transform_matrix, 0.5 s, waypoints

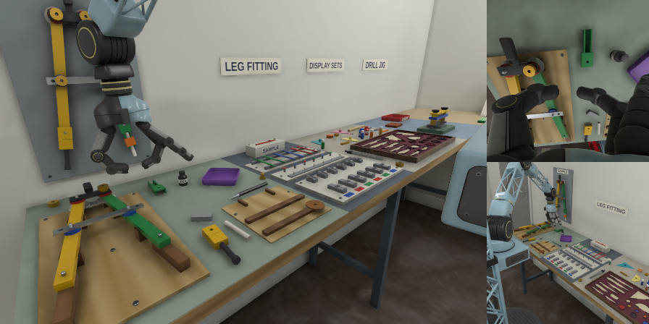R 743 346 92, 0 -4 -100, -22 -97 4, 29, tips 0 -27 158, 30 125 157, 0 25 160, -30 125 156. Camera 140 532 297, 71 -63 -33, -67 -74 -4
matrix: 0.974 -0.225 0.001 0.743 -0.224 -0.974 -0.039 0.346 0.010 0.038 -0.999 0.092; gripper: 0.029; thumb: 0.000 -0.027 0.158; index: 0.030 0.125 0.157; middle: 0.000 0.025 0.160; ring: -0.030 0.125 0.156

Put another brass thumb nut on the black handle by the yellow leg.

matrix: 0.880 -0.474 -0.015 0.655 -0.474 -0.880 -0.031 0.181 0.002 0.035 -0.999 0.092; gripper: 0.028; index: 0.030 0.124 0.158; ring: -0.030 0.125 0.157
